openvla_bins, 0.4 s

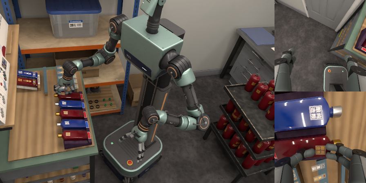R -500 16 1655, -37 70 61, -90 -11 -43, 24, tips 0 -21 129, 12 20 130, -12 21 130. L -37 302 1278, -43 81 40, -67 -59 45, 126, tips 0 75 145, 12 -74 147, -12 -74 147. Base. Camera 1331, 13 -69 -71

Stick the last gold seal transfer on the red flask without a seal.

130 128 129 128 128 128 52 128 128 128 128 128 128 128 128 129 128 128 128 128 128 128 255 128 128 128 128 128 128 128 128 128 128 128 128
